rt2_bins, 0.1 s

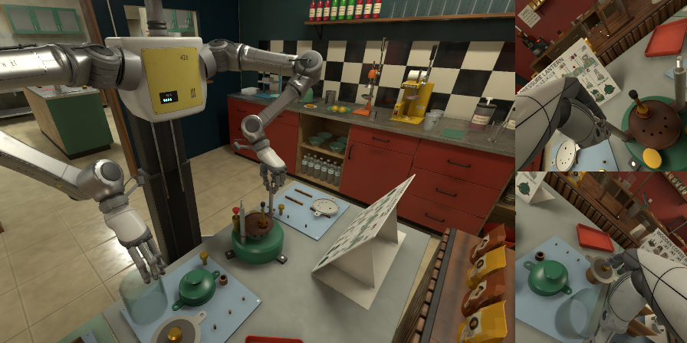R 457 -372 195, -2 -5 -100, 100 0 -2, 104, tips 7 -24 126, 25 127 126, 7 134 120, -12 128 123. L 522 78 218, 0 0 -100, -100 -1 0, 2, tips 16 -37 134, 17 -63 135, 7 -48 78, -11 -44 69. Base. Camera 980 -506 700, -59 65 -48, 74 67 0

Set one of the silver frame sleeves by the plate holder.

0 133 139 143 129 128 128 0 128 128 128 128 128 128 128 127 128 128 128 128 128 128 135 128 128 128 255 128 128 128 128 128 128 128 128 128 128 128 128 128 128 128
